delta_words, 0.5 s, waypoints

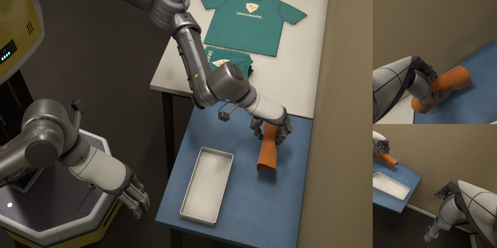R -146 809 420, 0 100 0, 91 0 -40, 104, tips 9 -10 133, 25 112 135, 7 113 135, -11 113 131. L 234 982 683, 17 98 -5, -95 18 25, 31, tips 14 -24 135, 25 -71 136, 6 -71 135, -11 -70 132. Camera 1876, 0 80 60, 100 0 0

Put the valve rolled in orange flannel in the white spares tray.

R right 0 tipaway 0 L left 70 down 7 near 104 cw 3 close 15t502484497i499509498m500504499r500504499
